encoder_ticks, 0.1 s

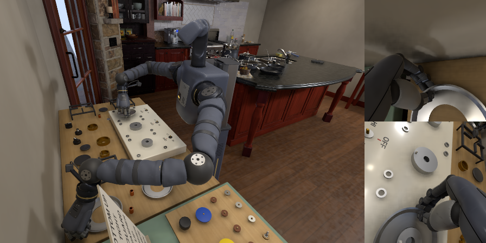R joints 67 69 -74 121 98 -67 -40, 399 -225 73, -1 -15 -99, 6 99 -15, 0, tips 15 40 124, 24 51 126, 6 54 125, -10 43 56, -22 41 51. L joints 63 58 -68 82 53 -76 68, 595 428 16, -15 -13 -98, -73 -65 20, 4, tips 15 -37 124, 24 -55 125, 7 -57 125, -10 -40 66, -21 -39 60. Torso joints 673. Base. Camera 438 860 645, -31 -81 -50, -94 32 5
2815,2836,1207,3422,3167,1288,1595,0,15,40,124,24,51,126,6,54,125,-10,43,56,-22,41,51,2763,2707,1269,2984,2647,1189,2818,4,15,-37,124,24,-55,125,7,-57,125,-10,-40,66,-21,-39,60,673,0,0,2048

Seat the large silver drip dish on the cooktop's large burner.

2818,2817,1196,3423,3132,1273,1623,0,18,55,118,21,42,122,6,49,123,-10,42,56,-21,41,52,2763,2705,1269,2981,2648,1190,2816,0,15,-40,124,24,-53,125,7,-52,125,-10,-40,66,-21,-39,60,673,0,0,2048
